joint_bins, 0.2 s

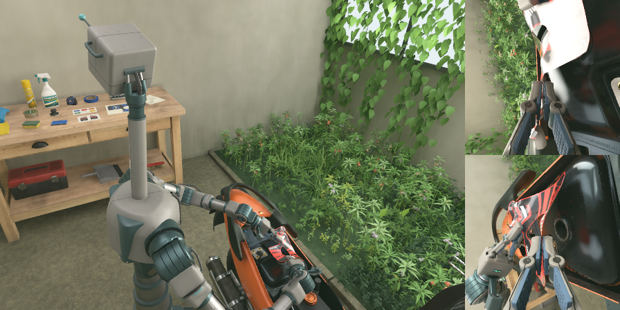R joints 28 32 -19 86 -91 61 29, 576 -168 229, 38 81 -45, -19 -41 -89, 1. L joints 50 19 -63 90 -151 47 -58, 606 -52 228, 60 -52 -60, -54 29 -79, 1. Torso joints 300. Base. Camera -150 -883 1332, 43 74 -51, 87 -48 4

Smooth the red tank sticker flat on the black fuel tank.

127 126 127 123 129 127 123 1 126 128 127 125 127 124 127 0 128 128 128 128
